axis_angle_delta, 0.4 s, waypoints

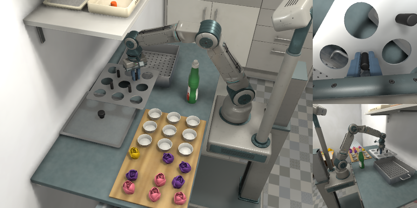R 584 41 1095, -1 0 -100, 71 70 -1, 15. Base. Camera 157 1192 2118, 19 -68 -70, -96 -26 0

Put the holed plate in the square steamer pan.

position: -3.5 -14.9 0.0; rotation: 0.12 -0.47 0.88 1.5; gripper: 0.1
base: 0.0 0.0 0.0
